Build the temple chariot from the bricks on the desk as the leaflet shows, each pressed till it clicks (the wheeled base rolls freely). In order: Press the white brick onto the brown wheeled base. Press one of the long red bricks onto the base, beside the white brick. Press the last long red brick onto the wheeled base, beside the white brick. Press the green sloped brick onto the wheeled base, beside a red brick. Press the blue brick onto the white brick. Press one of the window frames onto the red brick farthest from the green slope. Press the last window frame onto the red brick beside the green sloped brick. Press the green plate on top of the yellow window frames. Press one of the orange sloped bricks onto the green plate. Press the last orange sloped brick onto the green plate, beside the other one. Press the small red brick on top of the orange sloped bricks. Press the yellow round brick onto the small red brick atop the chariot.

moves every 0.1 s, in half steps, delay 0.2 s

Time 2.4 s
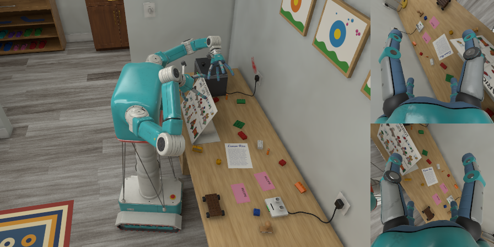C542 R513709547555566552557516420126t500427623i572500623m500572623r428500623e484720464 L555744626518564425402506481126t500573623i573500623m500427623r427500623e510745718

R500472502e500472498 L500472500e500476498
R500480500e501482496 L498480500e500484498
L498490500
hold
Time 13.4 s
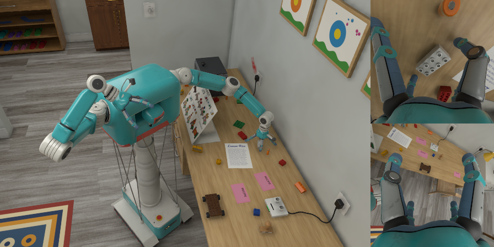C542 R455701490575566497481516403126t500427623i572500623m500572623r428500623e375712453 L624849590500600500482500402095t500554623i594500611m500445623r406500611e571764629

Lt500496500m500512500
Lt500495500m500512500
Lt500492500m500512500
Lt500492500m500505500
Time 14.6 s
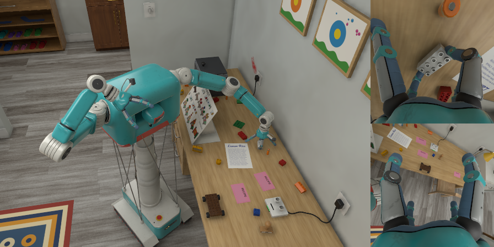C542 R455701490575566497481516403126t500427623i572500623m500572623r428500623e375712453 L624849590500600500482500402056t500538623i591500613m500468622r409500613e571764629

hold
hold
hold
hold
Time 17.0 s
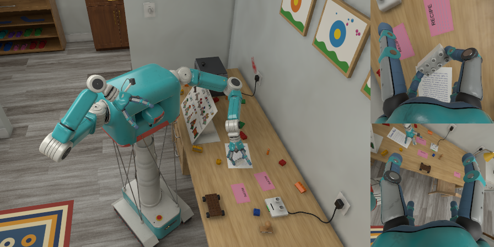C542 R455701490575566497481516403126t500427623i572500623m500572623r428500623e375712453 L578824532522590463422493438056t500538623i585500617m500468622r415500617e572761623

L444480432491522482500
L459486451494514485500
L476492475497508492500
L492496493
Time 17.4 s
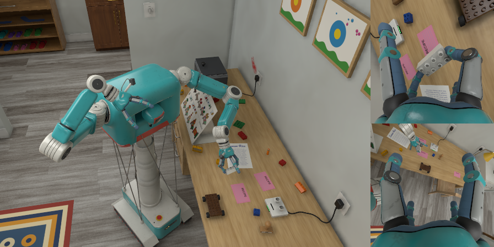C542 R455701489575566497481516403126t500427623i572500623m500572623r428500623e375712453 L562820512528583451411504456056t500538623i585500617m500468622r415500617e570766608

L500498500500500500500
hold
B500500499
L500496503 B500500490
B500500474
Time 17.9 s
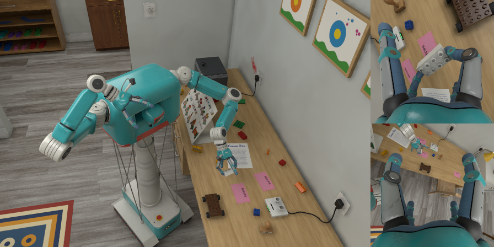C542 R455701490575566497481516403126t500427623i572500623m500572623r428500623e375712453 L560819510529582450410506457056t500538623i585500617m500468622r415500617e570767604

L498496501 B500500456
R494496502 L496496498 B500498445
B500497440
B500495441
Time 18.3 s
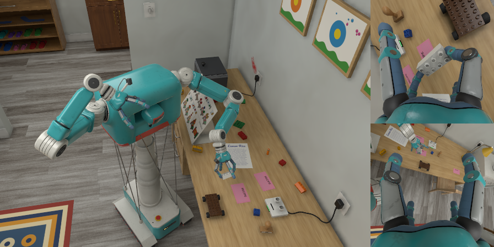C542 R451701489575566493476516404126t500427623i572500623m500572623r428500623e367712458 L557819504526582449408506462056t500538623i585500617m500468622r415500617e572767596

B500493451
B500491468
B500490486
R503498500 L503500502
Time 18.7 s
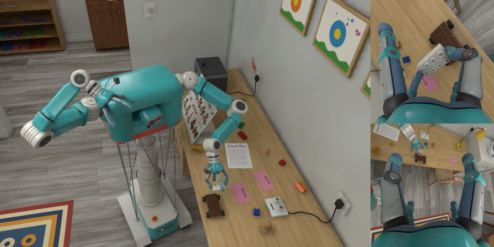C542 R435701490572566479459516410126t500427623i572500623m500572623r428500623e349712473 L543819484516582445402506480056t500538623i585500617m500468622r415500617e574767573

hold
R498496506
hold
hold
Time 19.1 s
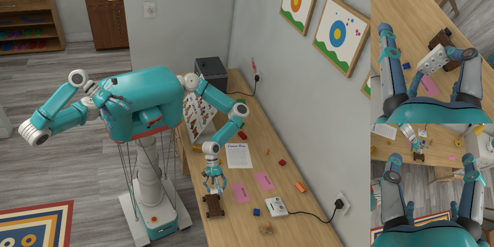C542 R433701489571566477456516412126t500427623i572500623m500572623r428500623e347712475 L541819480515582444402506483056t500538623i585500617m500468622r415500617e575767569

hold
hold
hold
L499496502
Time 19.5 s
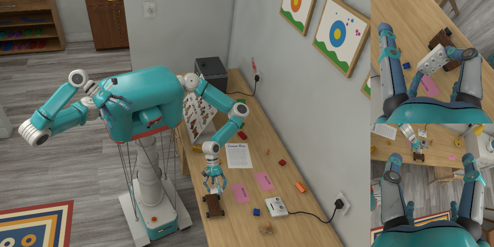C542 R434701489572566477456516411126t500427623i572500623m500572623r428500623e347712474 L541819480515582444402506483056t500538623i585500617m500468622r415500617e575767569

L500500500502500501500 B500500500
L498512499515500504500
L495530496531500509500
L494538498543500511500
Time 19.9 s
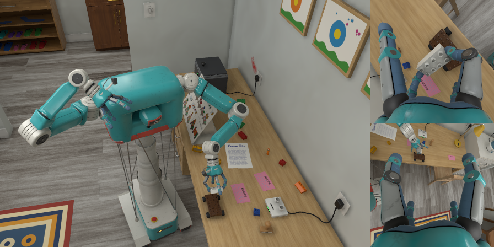C542 R434701489572566477457516411126t500427623i572500623m500572623r428500623e347712474 L541819481515582445402506483056t500538623i585500617m500468622r415500617e575767569

L494544498547502511500
L494544495546502513500
L494542495543502513500
L495532496535500510500
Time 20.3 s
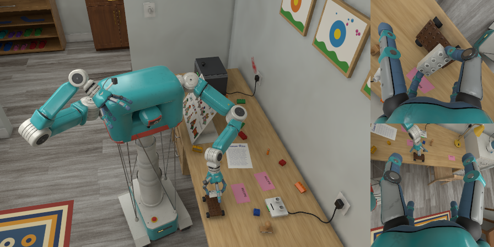C542 R434701489572566477457516411126t500427623i572500623m500572623r428500623e347712474 L540828481508595471401503484056t500538623i585500617m500468622r415500617e570766559

L496522499525500507500
L497512500515500504500
hold
hold
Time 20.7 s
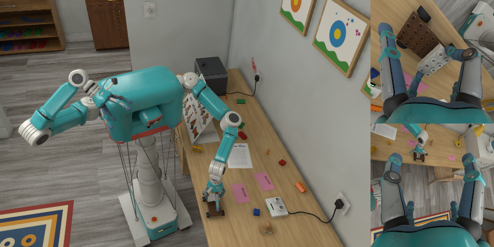C542 R434701489572566477457516411126t500427623i572500623m500572623r428500623e347712474 L539836480499600498401499485056t500538623i585500617m500468622r415500617e561767549

hold
L501498498
L502502494
L499506494500502500500
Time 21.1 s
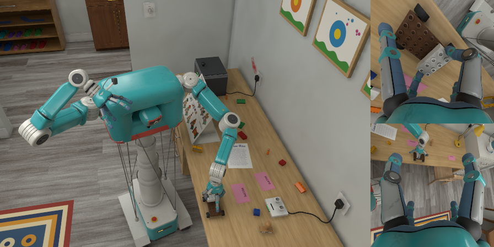C542 R434701489572566477457516411126t500427623i572500623m500572623r428500623e347712474 L539837481499600500401499485056t500538623i585500617m500468622r415500617e560767548

L498508499
L499508502
L502506501
L500506500
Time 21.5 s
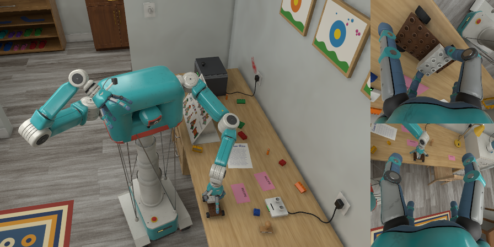C542 R434701489572566477457516411126t500427623i572500623m500572623r428500623e347712474 L539839479499600500401499485056t500538623i585500617m500468622r415500617e558768547

L499504502
hold
hold
hold
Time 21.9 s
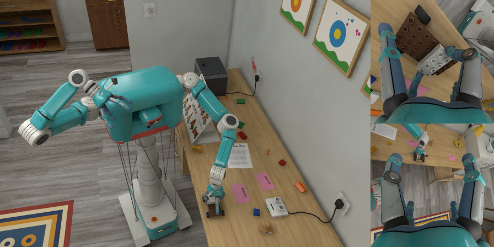C542 R434701489572566477457516411126t500427623i572500623m500572623r428500623e347712474 L539840479499600500401499485056t500538623i585500617m500468622r415500617e558768547

hold
L499496502
L499494502499498502500
hold
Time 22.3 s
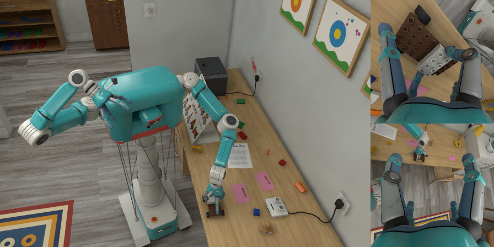C542 R434701489572566477457516411126t500427623i572500623m500572623r428500623e347712474 L539840479499600500401499485056t500538623i585500617m500468622r415500617e558768547

L500498503
L500500503
L499502502
L499502502
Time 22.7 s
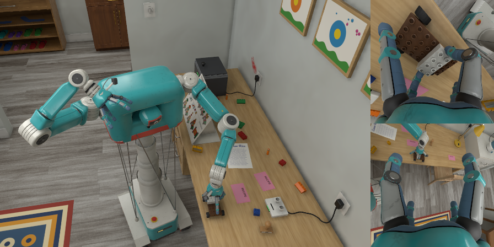C542 R434701489572566477457516411126t500427623i572500623m500572623r428500623e347712474 L539840479498600500401498485056t500538623i585500617m500468622r415500617e558769548

hold
hold
L499508502
L499514502
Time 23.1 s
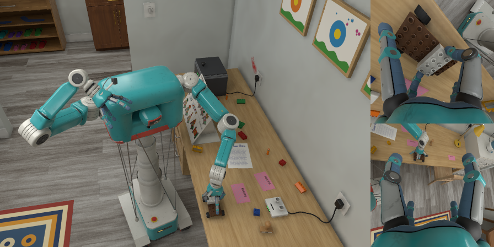C542 R434701489572566477457516411126t500427623i572500623m500572623r428500623e347712474 L539840479498600500401498485056t500538623i585500617m500468622r415500617e558769548

L500520503
L499526504
L499528504
L499526504
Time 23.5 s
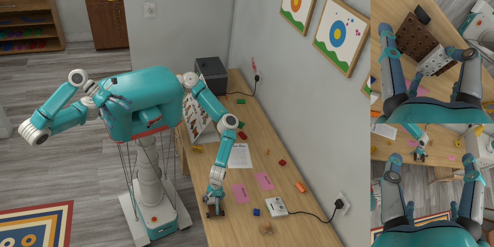C542 R433701489572566477457516411126t500427623i572500623m500572623r428500623e347712474 L539841479499600499401498485056t500537622i585500617m500468622r415500617e557769547

hold
hold
L498518509t500471489m500539480
L498512509t500490498m500515496
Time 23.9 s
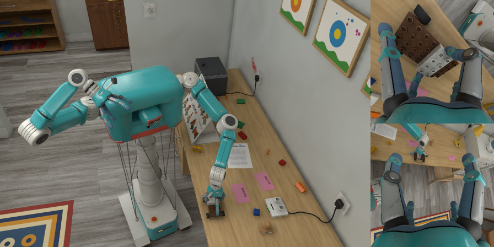C542 R433701489572566477457516411126t500427623i572500623m500572623r428500623e347712474 L539842479499600498401498485056t500538622i585500617m500468621r415500617e557769547

L498506506t500501500m500500501
L498502506t500502500m500499500
Lt500502500m500498500
L499498502t500503500m500497500
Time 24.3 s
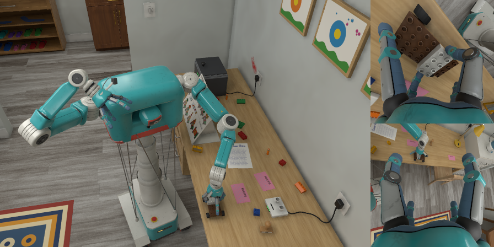C542 R433701489572566477457516411126t500427623i572500623m500572623r428500623e347712474 L539842479499600499401499485059t500540622i585500617m500467622r415500617e557769547

L499492502t500512500i505500496m500484500r495500496
L500484503498500499500t500520501m500476501r494500496
L508458516491492495500t500519501i506500495m500476501r494500495
L518434535483484492500t500510500i508500494r493500494
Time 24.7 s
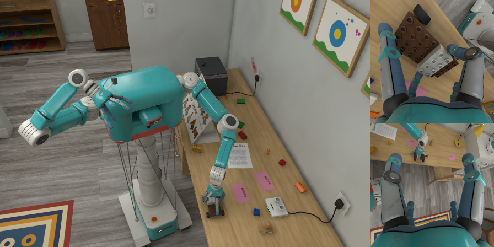C542 R434701489572566477457516411126t500427623i572500623m500572623r428500623e347712474 L539842480498600500401498485070t500545622i586500617m500461623r414500617e558769548

L529440563476474489500r494500495e573484582
L535456586469466488500
L541466600464462487500i502500498
L543474610462458490500r499500499
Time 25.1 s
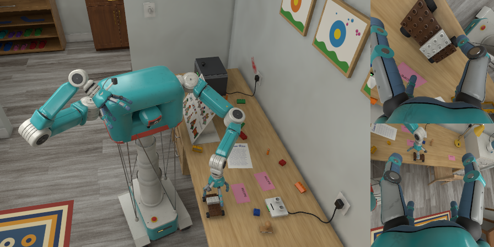C542 R434701489572566477457516411126t500427623i572500623m500572623r428500623e347712474 L542832484503599491403501476110t500563623i593500611m500439624r407500612e569765558

L544480616464456494500
L546484617470456497500
L547490615477456497500
L547494615484456500500
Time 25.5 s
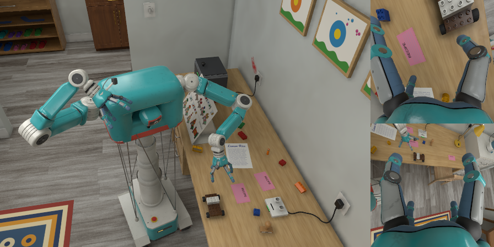C542 R434701489572566477457517411126t500427623i572500623m500572623r428500623e347712474 L552826507518593467415499448111t500563623i596500609m500438624r404500609e582763588

L546496613489454504500
L548498614495454503500
L549502612498454503500
L549504612498454506500
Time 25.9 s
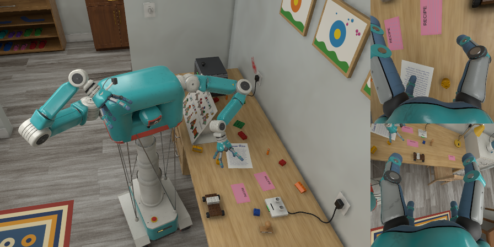C542 R434701489572566477457516411126t500427623i572500623m500572623r428500623e347712474 L563824532532586461436489424111t500563623i596500608m500438624r404500609e584755613

L549506612500454510500
L549510612502456514500
L551512614501456518500
L551516614500454526500
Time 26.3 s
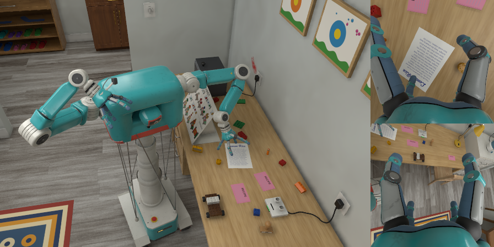C542 R434701489572566477457516411126t500427623i572500623m500572623r428500623e347712474 L575825561541587473471484405111t500563623i596500608m500438624r404500609e582738628

L550520608504456531500
L548522604506460535500
L542520592506464535500
L534518570505470529500
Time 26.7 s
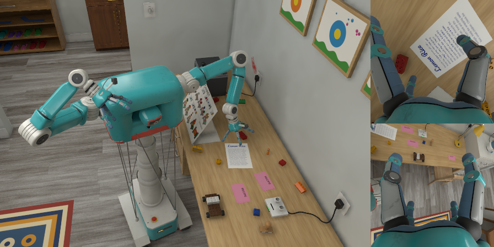C542 R433701489572566477457516411126t500427623i572500623m500572623r428500623e347712474 L585828583533593485503483401111t500563623i596500608m500438624r404500609e577717631

L526520554506476522500
L523520551505478519500
L521526547505480519500
L518538539505484517500
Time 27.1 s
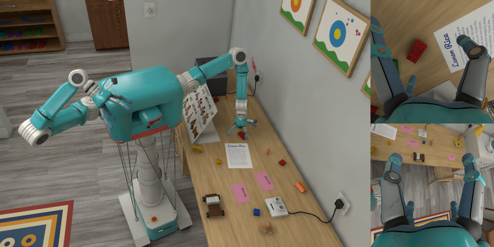C542 R433701489572566477457516411126t500427623i572500623m500572623r428500623e347712474 L594834603511599496533492406111t500563623i596500608m500438624r404500609e576714631

L509534525503490510500
L503514510502496504500
hold
hold
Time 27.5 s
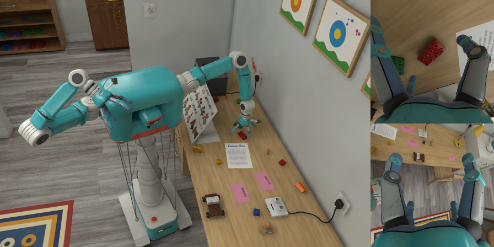C542 R434701489572566477457516411126t500427623i572500623m500572623r428500623e347712474 L598841612500600499545499411111t500563623i596500608m500438624r404500609e578721633

L500500500t500499500
L501508498t500490500m500508499
L502518497498500499500t500488500m500511499
L502522497t500490500m500511500
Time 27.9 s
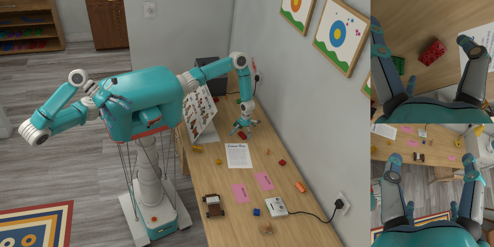C542 R433701489572566477457516411126t500427623i572500623m500572623r428500623e347712474 L598841612500600500545500411111t500563623i596500608m500438624r404500609e578722633

L501522498t500494500m500512500
L500516500t500496500m500513500
L499510502t500496500m500512500
L500504503t500494500m500512500
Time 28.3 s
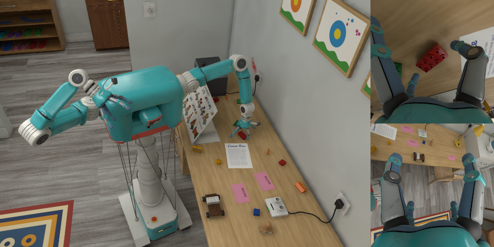C542 R434701489572566477457516411126t500427623i572500623m500572623r428500623e347712474 L598846611500600499545499411086t500550623i596500608m500450623r404500609e578727634

Lt500493500m500511500
L500498500t500490500m500505500
Lt500488500m500505500
Lt500495499m500510497
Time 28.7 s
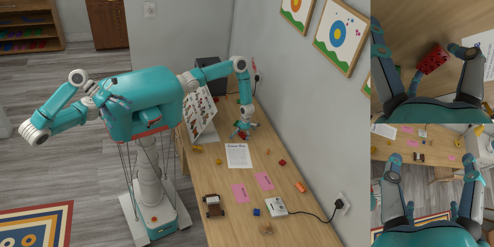C542 R434701489572566477457516411126t500427623i572500623m500572623r428500623e347712474 L599848611500600500545499411065t500543623i596500608m500465623r404500609e578729635

Lt500483494i496500503m500532486r504500503
Lt500470487i495500504m500546471r505500504
Lt500464483i495500504m500547467r505500504
Lt500462482i495500504m500546468r505500504
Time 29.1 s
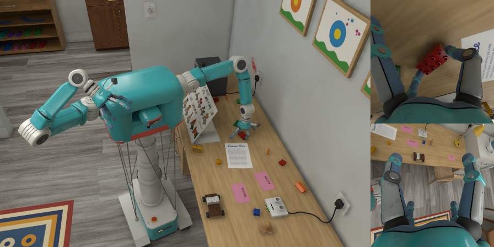C542 R433701489572566477457516411126t500427623i572500623m500572623r428500623e347712474 L599848611500600500545500411058t500539623i595500609m500468623r405500609e578729635

Li495500504r505500504
Lt500463483i494500504r506500504
Li494500504r506500504
L498492499i494500504r506500504
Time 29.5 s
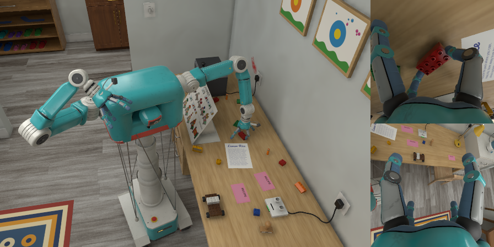C542 R433701489572566477457516411126t500427623i572500623m500572623r428500623e347712474 L599848611500600500545500411056t500539622i589500614m500469622r411500614e578729635

L491460485498496493500i494500503r506500503
L482430471495490486500i494500503r506500503
L475438460494488485500i494500503r505500503
L475460455492486484500i495500502r505500502
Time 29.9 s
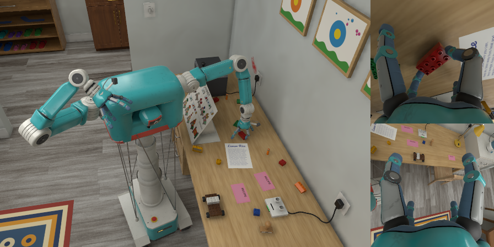C542 R434701489572566477457516411126t500427623i572500623m500572623r428500623e347712474 L598845610502600499546498411056t500539622i582500619m500469622r418500619e578725634

L474470452491486483500
L472470448488484480500
L463470433484480475500
L454470416481476472500
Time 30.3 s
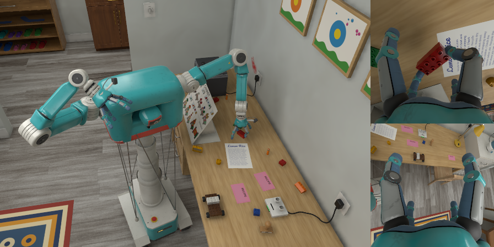C542 R434701489572566477457516411126t500427623i572500623m500572623r428500623e347712474 L593835601513599495553489416056t500539622i576500621m500469622r424500621e576715631

L451472403476472476500
L451474398471472482500
L449476396470474489500e520592490
L446478397471474498500
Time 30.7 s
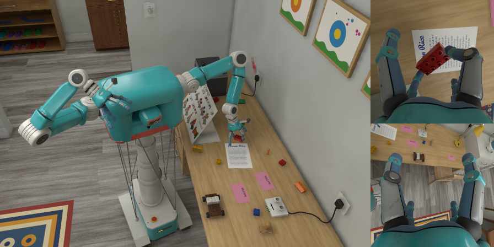C542 R433701489572566477457516411126t500427623i572500623m500572623r428500623e347712474 L584828582535592485562465430056t500539622i575500622m500469622r425500622e578721632

L447482395472476506500
L447486395472478513500
L447488395471478518500
L447490395474478523500e497592436
